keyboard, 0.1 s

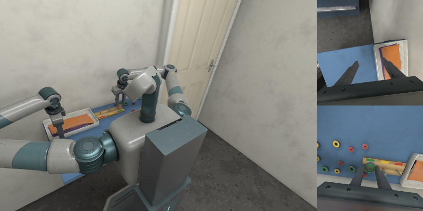R -196 731 1014, -11 98 14, -78 0 -63, 38. L -463 709 654, -11 99 13, -62 -17 76, 90. Base. Camera 1620, 8 57 82, 99 -14 0

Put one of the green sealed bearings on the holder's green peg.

R> a4 w5 x6
